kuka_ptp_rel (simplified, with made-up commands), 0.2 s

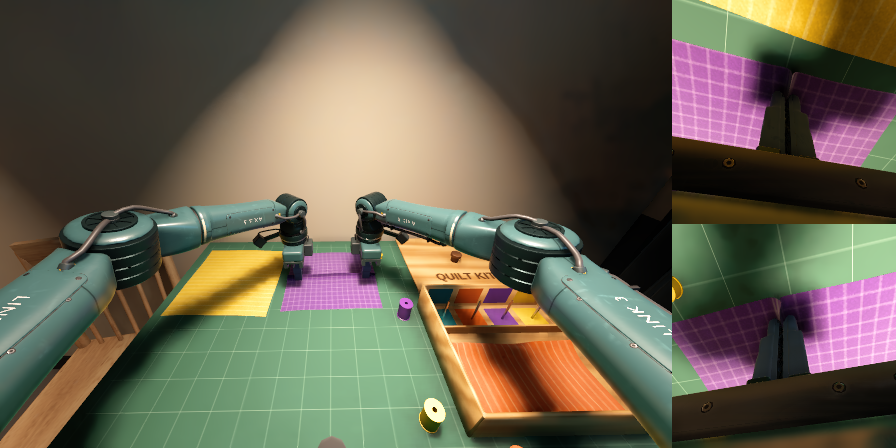R joints 87 12 -98 52 -87 82 130, 592 -93 813, -1 0 -100, -100 -2 1, 2. L joints 91 13 -106 56 -80 78 134, 587 97 813, 0 0 -100, 100 3 0, 2. Torso joints 308. Base. Head -1 31. Camera 118 -1 1260, 86 -1 -51, -2 -100 0

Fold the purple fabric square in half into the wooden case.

R: PTP_REL {A1 0.11, A2 0.01, A3 0.04, A4 0.03, A5 0.03, A6 0.10, A7 0.01}
R: GRIP(0.0)
L: PTP_REL {A1 0.16, A2 0.18, A3 0.01, A4 0.42, A5 -0.01, A6 0.04, A7 0.23}
L: GRIP(0.0)
